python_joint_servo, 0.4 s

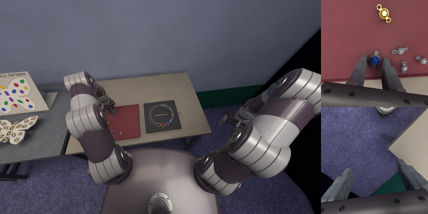R joints 37 16 29 108 0 26 -13, 326 -390 138, 0 0 -100, 43 91 0, 94. L joints 30 47 27 75 0 32 -33, 447 412 33, -1 -1 -100, 5 100 -1, 33. Torso joints 748. Base. Camera 13 5 791, 55 4 -83, 7 -100 0
right.servo_j([0.652, 0.288, 0.512, 1.885, 0.007, 0.460, -0.219])
right.gripper.move(0.094)
left.servo_j([0.525, 0.815, 0.477, 1.304, 0.001, 0.555, -0.572])
left.gripper.move(0.033)
torso.move(0.748)
base.move(0.000, 0.000, 0.000)

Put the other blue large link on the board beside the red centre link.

left.servo_j([0.527, 0.844, 0.482, 1.287, 0.002, 0.535, -0.575])
